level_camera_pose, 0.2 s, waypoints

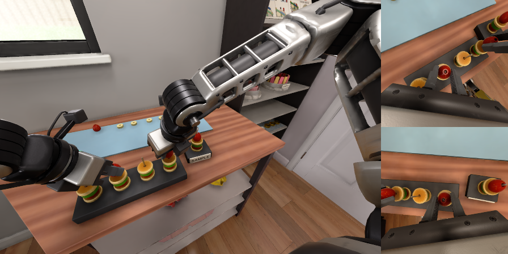R -67 283 262, -27 91 32, 76 -1 66, 29. L -201 283 200, 17 86 48, 95 0 -33, 29. Base. Camera 388, 0 59 81, 100 0 0
R483571316473591532576499566029 L450571300517586548595500467029 B500500500

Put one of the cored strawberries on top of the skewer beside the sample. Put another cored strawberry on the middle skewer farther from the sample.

R483573316473591532576499566028 L450573300517586548595499467028
